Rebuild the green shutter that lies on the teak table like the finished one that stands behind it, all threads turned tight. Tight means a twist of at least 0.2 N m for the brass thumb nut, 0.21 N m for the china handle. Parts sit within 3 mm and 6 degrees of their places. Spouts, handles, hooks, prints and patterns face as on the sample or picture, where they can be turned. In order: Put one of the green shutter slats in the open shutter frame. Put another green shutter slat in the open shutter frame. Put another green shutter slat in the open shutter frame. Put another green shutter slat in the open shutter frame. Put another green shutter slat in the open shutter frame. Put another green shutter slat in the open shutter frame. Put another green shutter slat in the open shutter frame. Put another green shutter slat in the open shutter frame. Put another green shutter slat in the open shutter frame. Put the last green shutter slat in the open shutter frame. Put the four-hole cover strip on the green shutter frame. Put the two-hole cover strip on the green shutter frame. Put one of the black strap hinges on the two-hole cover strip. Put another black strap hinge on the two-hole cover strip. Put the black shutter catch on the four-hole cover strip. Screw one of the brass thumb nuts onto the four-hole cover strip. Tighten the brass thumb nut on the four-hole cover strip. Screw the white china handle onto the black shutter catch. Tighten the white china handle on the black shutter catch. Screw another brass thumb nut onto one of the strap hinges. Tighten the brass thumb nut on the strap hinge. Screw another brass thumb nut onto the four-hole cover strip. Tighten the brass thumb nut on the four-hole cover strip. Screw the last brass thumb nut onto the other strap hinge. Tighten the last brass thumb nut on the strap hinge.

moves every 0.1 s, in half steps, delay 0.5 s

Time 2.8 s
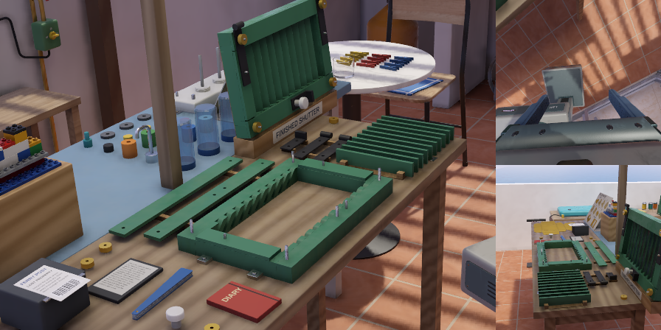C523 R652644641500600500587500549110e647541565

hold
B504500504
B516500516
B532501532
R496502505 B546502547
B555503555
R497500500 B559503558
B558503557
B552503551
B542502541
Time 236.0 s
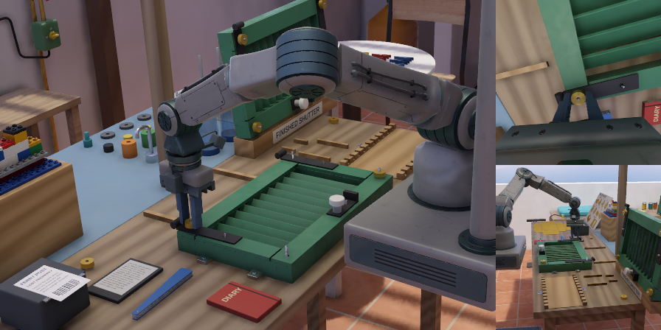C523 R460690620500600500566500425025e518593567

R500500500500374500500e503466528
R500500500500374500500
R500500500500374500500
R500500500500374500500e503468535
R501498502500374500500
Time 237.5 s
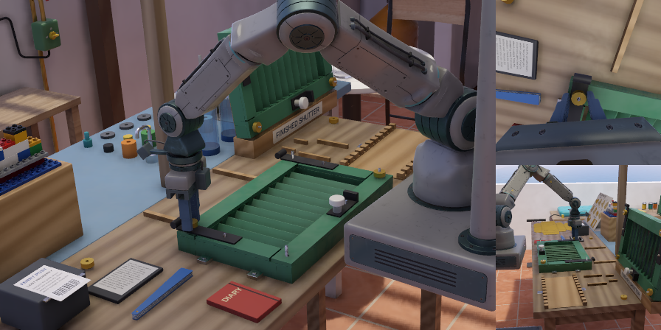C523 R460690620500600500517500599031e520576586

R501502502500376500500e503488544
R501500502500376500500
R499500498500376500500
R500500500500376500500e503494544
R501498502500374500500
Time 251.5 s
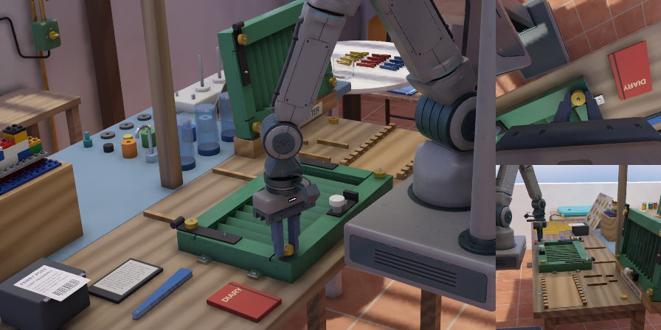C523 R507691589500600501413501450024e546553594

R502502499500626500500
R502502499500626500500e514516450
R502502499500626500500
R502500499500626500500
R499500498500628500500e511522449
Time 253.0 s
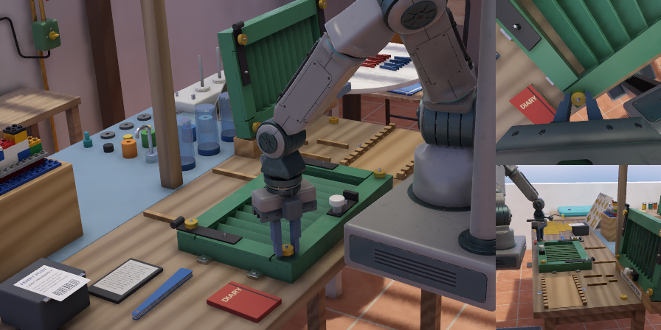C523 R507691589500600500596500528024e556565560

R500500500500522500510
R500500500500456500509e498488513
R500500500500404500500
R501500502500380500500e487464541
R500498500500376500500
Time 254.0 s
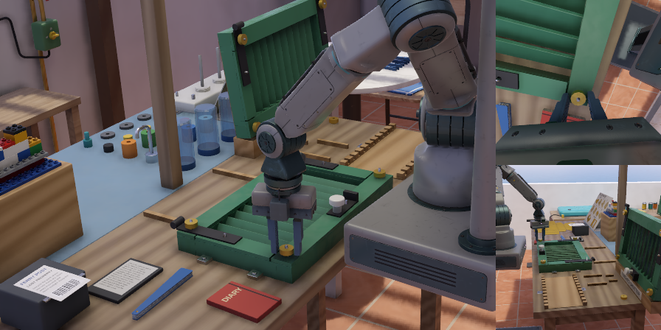C523 R507691589500600500599500484033e558571552

R500500500500376500500
R501500502500376500500e486480546
R501500502500374500500
R502500499502374499500
R500498500500376500500
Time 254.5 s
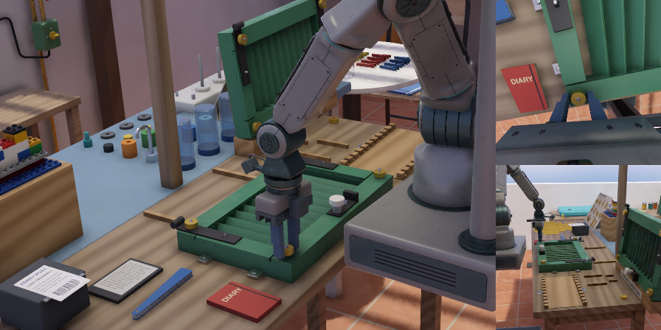C523 R507691589500600500557500582033e554562565

R498498501500376500500e489488540
R500500500500376500500
R500500500500374500500
R500500500500374500500
R501500502500376500500e491494534
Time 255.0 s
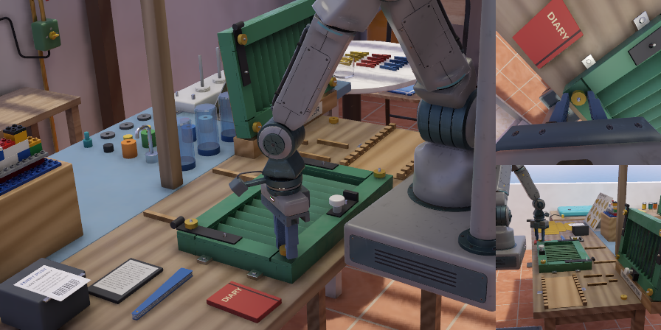C523 R507691589500600501450499587033e551557577

R500500500500376500500
R500500500500376500500
R500500500500376500500
R502500499500376500500e490498532
R502498499500384500500
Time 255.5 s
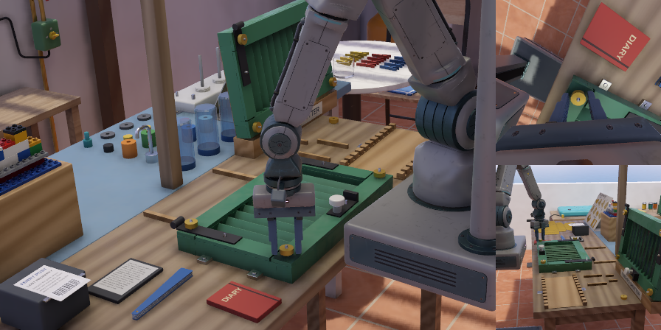C523 R507691589500600501400500493033e548554589

R500498500500426500500
R499500503500470500500
R500500500
hold
R500500500500510500467
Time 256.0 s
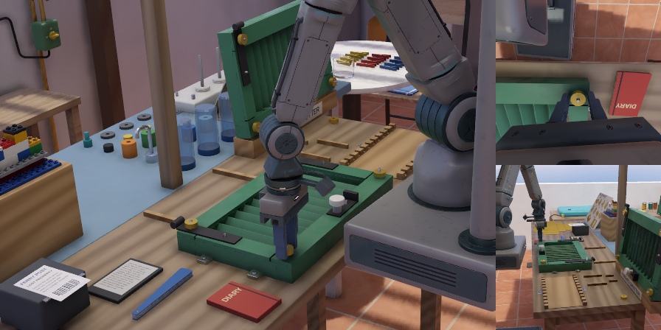C523 R507691589500600500463500407033e545553598

R500500500500548500500
R500500500499588498500
R500500500500610500500
R500500500500616500500
R500500500500616500500e511504465
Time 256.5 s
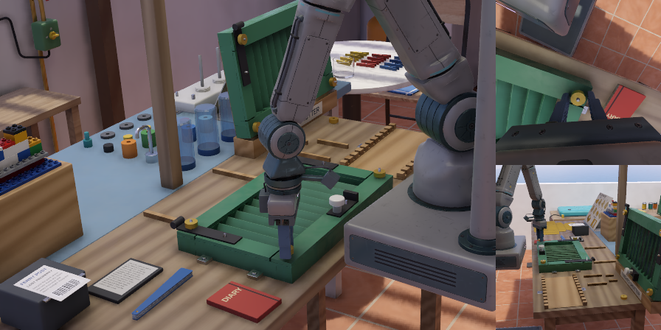C523 R507691589500600500485500401033e545553600

R500500500500616500500
R502500499500616500500
R502500499500616500500
R502500499500614500500e511506460
R502500499500614500500
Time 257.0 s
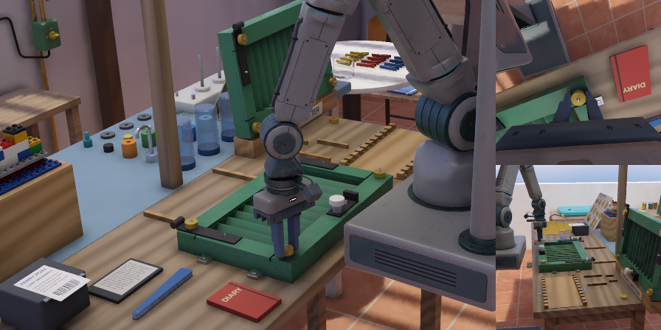C523 R507691589501600500417501445025e546553596

R502500499500616500500
R502500499500616500500e512512458
R502500499500614500500
R502500499500614500500
R502500499500616500500e514518454
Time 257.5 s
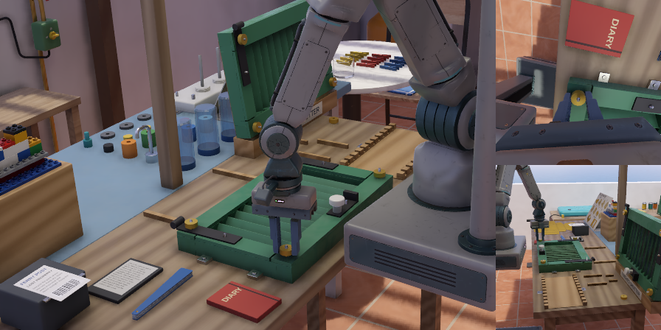C523 R507691589500600500410500544025e549554587

R502500499500616500500
R502500499500614500500
R502500499500614500500e512524451
R502500499500616500500
R502500499500616500500
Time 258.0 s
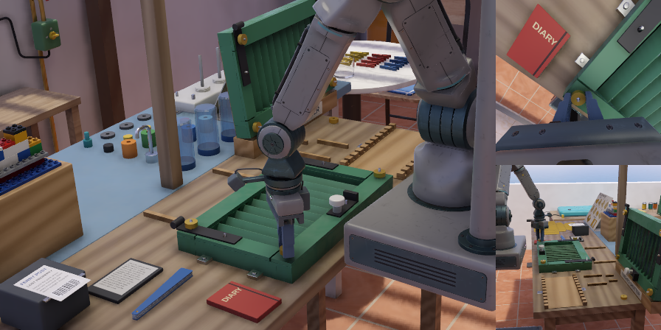C523 R507691589500600500492500600025e551557576

R502500499499616498500e512532451
R502500499500614500500
R502500499500614500500
R502500499500616500500e509536457
R502500499500616500500
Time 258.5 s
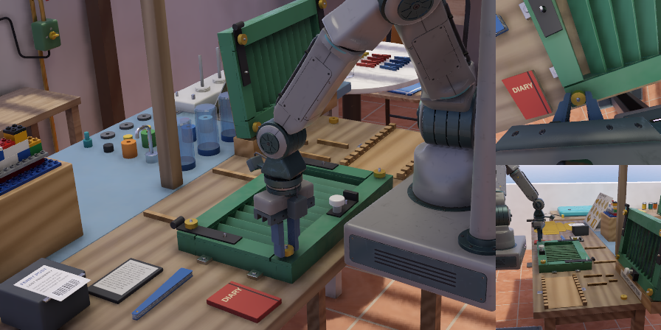C523 R507691589500600501582500557025e555563564

R501500497500608500500e509536461
R501500497500570500500
R501500497500520500510
R502500499500454500508
R500500500500402500500e490470532
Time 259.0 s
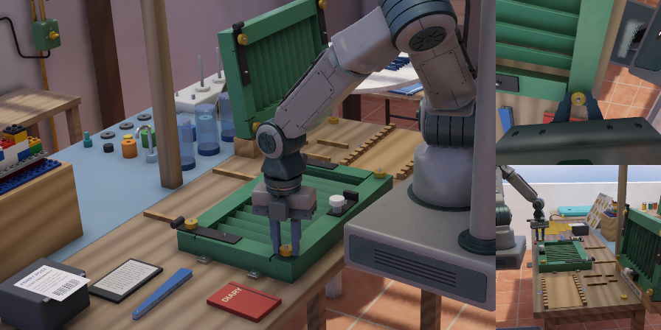C523 R507691589500600501591500459025e558571552

R499500503500378500500
R499500503500374500500e487464545
R501500502500376500500
R501500502499376498500
R500498500499374498500e488468549
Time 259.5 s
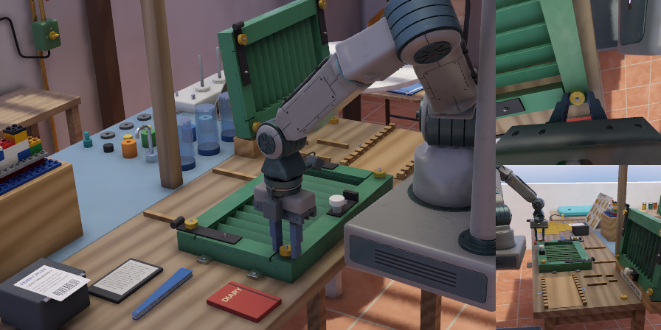C523 R507691589500600501582501443033e559574548

R500498500500374500500
R500500500500374500500
R500500500500376500500e487476548
R500500500500376500500
R502500499500374500500
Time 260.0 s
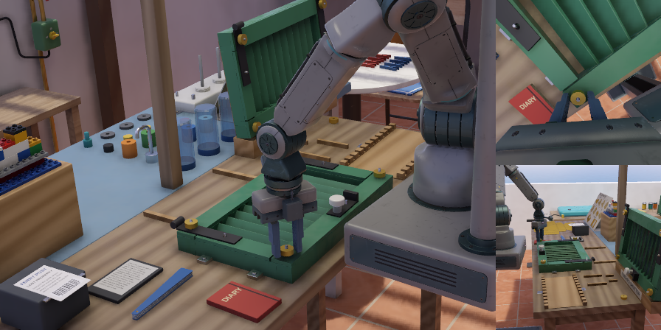C523 R507691589500600500587499549033e556565560

R501500502500374500500e488484545
R498498501500376500500
R500498500500376500500
R500500500500376500500
R501500502500376500500e488492538
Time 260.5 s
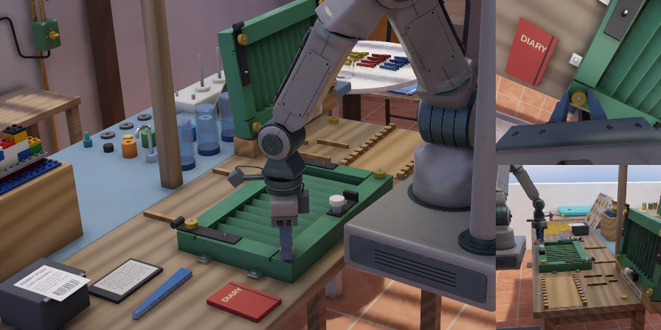C523 R507691589500600501494499600033e552558573

R500500500500376500500
R500500500500374500500
R500500500500374500500
R500500500500376500500e492496531
R500500500500376500500
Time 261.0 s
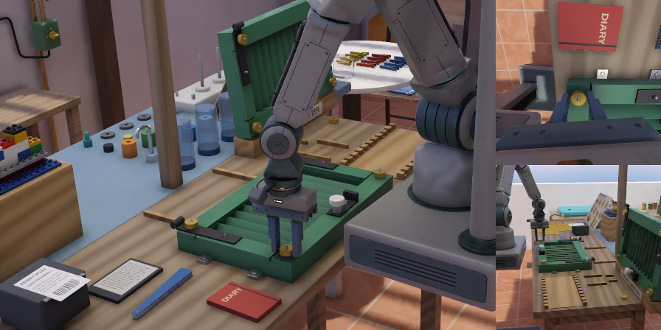C523 R507691589500600500407500537033e549554585

R500500500500376500500
R500498500500384500500
R500498500500426500500
R500500500500470500500
hold
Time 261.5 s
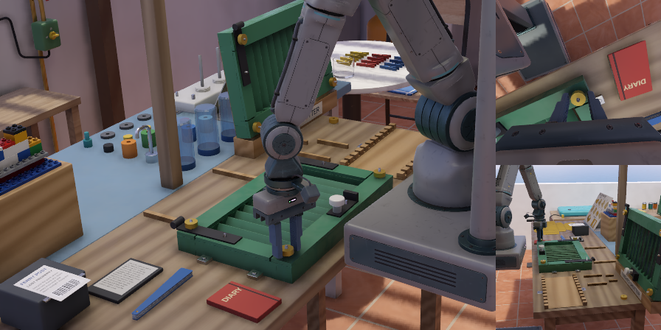C523 R507691589500600500426500433033e546553595

hold
R501500502500552500467e506500481
R501500502500602500500
R502500499500624500500
R502500499500626500500
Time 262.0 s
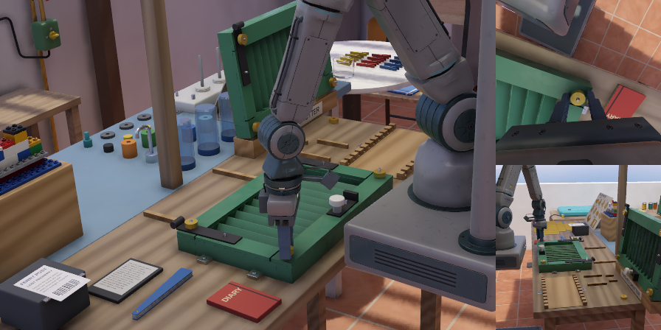C523 R507691589500600500485500401033e544553601

R502500499500626500500e511504460
R502500499500624500500
R502500499500624500500
R502500499500626500500e513506459
R502500499500626500500
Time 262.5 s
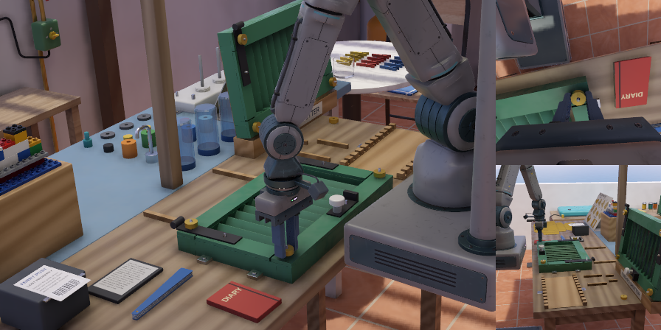C523 R507691589500600500426500433026e545553597

R502500499500624500500e512510455
R500500500500624500500
R500500500500624500500
R500500500500626500500e515516451
R500500500500626500500
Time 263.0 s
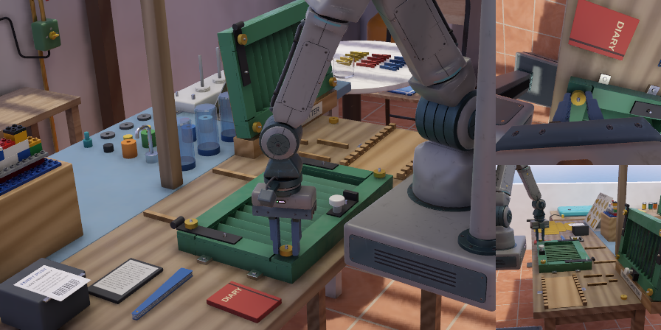C523 R507691589500600500408500538026e548554587

R500500500500624500500
R500500500500624500500e514524445
R500500500500626500500
R500500500502626499500
R500500500502624499500e515534447
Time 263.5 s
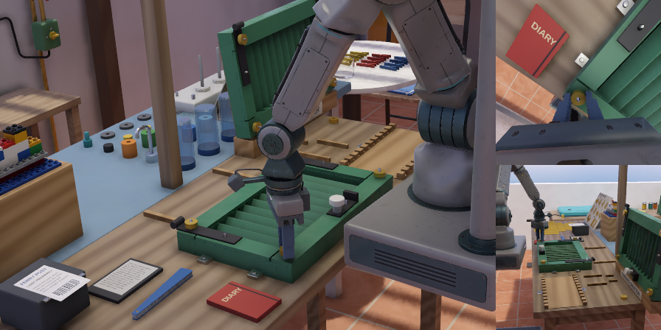C523 R507691589500600500494500600026e551557576

R500500500502624499500
R500500500502626499500e514540445
R500500500500626500500
R500500500500624500500e512542451
R500500500500616500500
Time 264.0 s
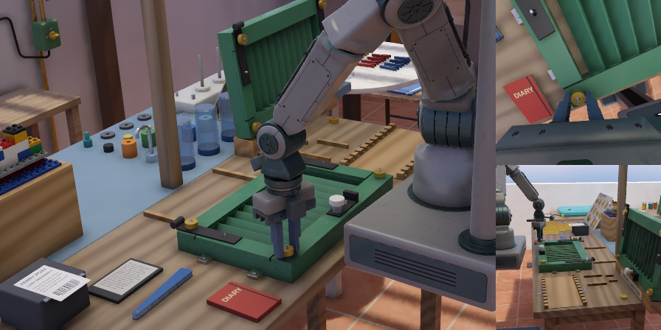C523 R507691589500600500587500549026e555563562

R500500500502576499500
R502500499502522499510
R502500499500456500507
R501500502500404500500e492470531
R500500504500378500500
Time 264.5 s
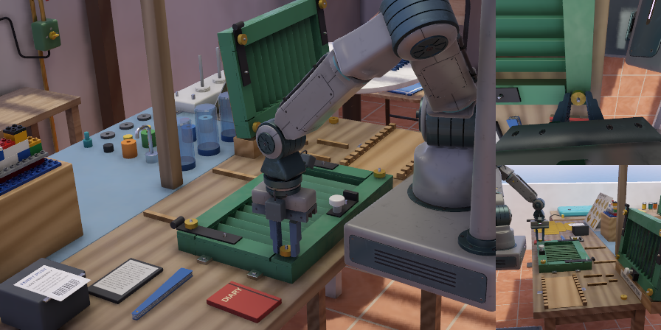C523 R507691589500600500582500443026e558573550

R501500502500374500500e488464542
R500500500500374500500
R500500500500376500500
R500498500500376500500e488468549
R500498500500374500500
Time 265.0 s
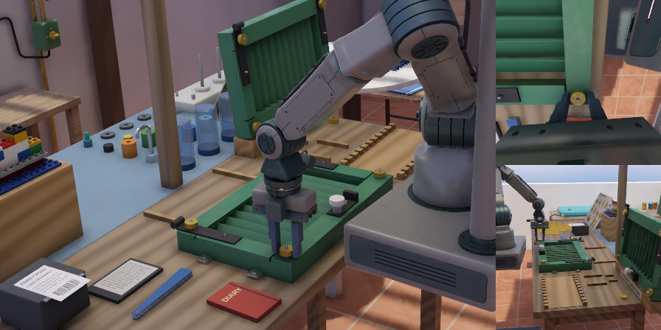C523 R507691589500600501592500462033e558573550

R500500500500374500500
R500500500500374500500e486476550
R501500502500376500500
R502500499500376500500
R500498500500376500500e488484545
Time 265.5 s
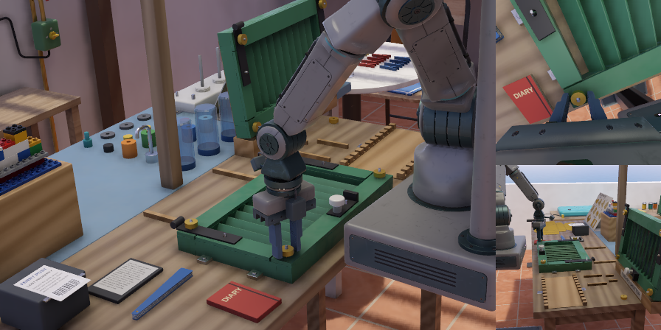C523 R507691589500600501574500567033e555564562

R500498500500374500500
R500500500502374499500
R501500502502376499500
R500500500500376500500e490492537
R500500500499376498500
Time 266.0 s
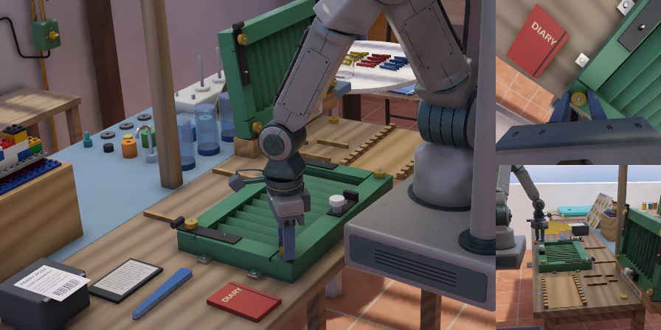C523 R507691589499600500472500596033e551557576

R500500500500374500500
R500498500500376500500
R503498501500376500500e491496534
R500500500500376500500
R500502500500376500500
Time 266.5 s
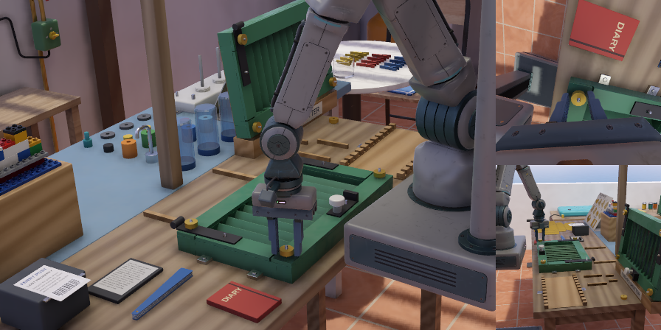C523 R507691589500600500401500516033e548554586

R498500501500384500500
R501498502500424500500
R500498500
hold
hold
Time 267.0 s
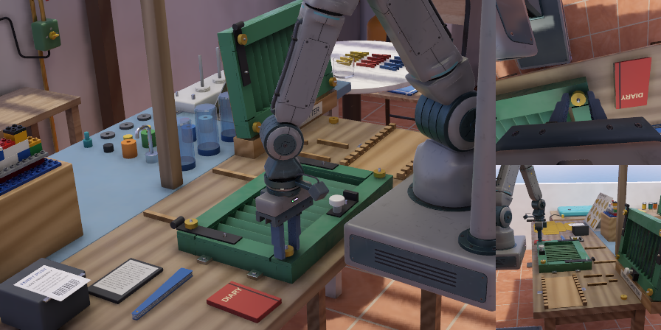C523 R507691589500600500443501418033e545553596

R500502500499550498467
R500502500499600498500
R500500500500624500500e511502465
R500500500501626502500
R500500500500626500500
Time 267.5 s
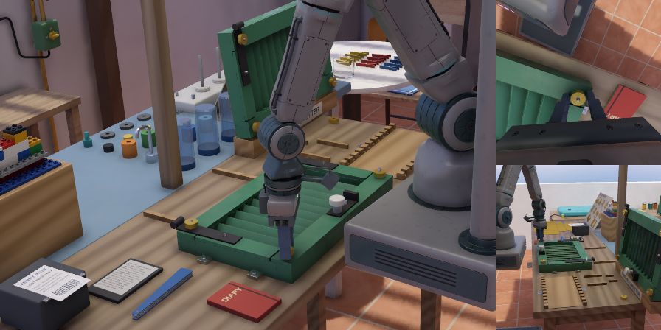C523 R507691589500600500484500401033e544553601

R500500500500626500500e511504460
R500500500500624500500
R500500500500624500500
R500500500500624500500e513508457
R500500500500626500500
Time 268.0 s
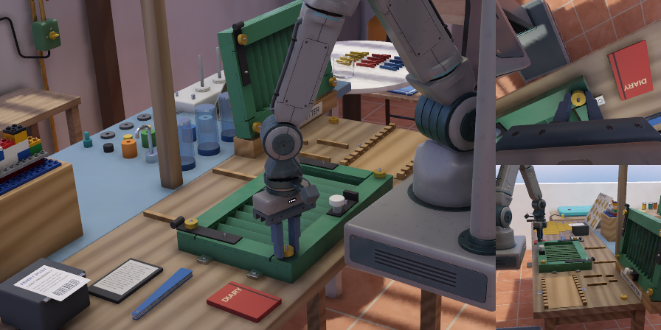C523 R507691589500600500413500451025e546553595

R500500500500624500500
R500500500500624500500e513514452
R500500500500624500500
R500500500502626499500
R500500500500626500500e515522447
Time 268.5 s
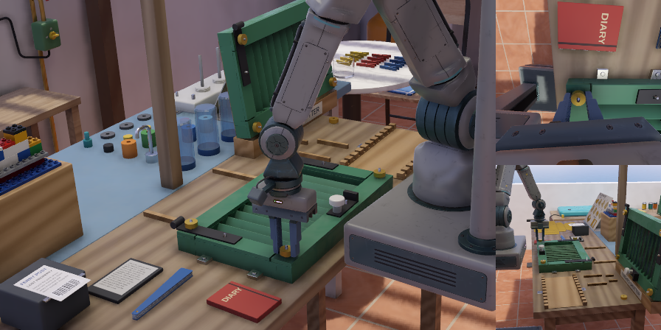C523 R507691589500600500418500557025e548555585

R502500499500624500500
R502500499500624500500
R500502500500624500500e514530445
R500502500502626499500
R500502500502626499500
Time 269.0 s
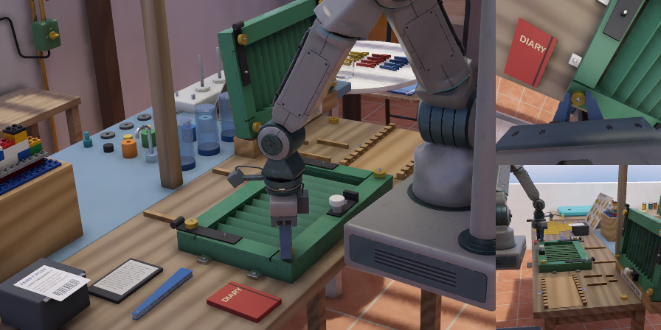C523 R507691589500600501517499599025e552558573

R500502500500624500500e512536451
R500502500500624500500
R500502500502624499500e511540451
R500502500502618499500
R500502500500576500500
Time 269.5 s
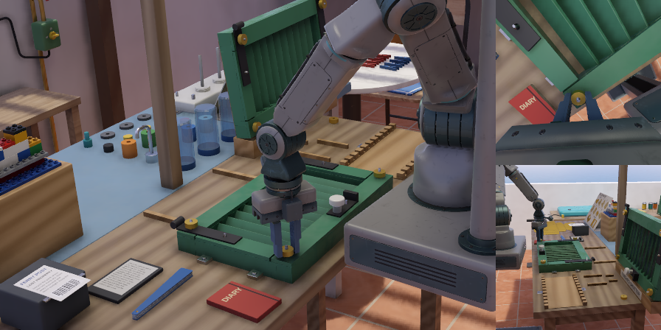C523 R507691589500600501596500528024e556565560

R500502500500522500510
R500502500500454500509e498490510
R500502500500404500500
R501500502500380500500e492464540
R501498502500374500500
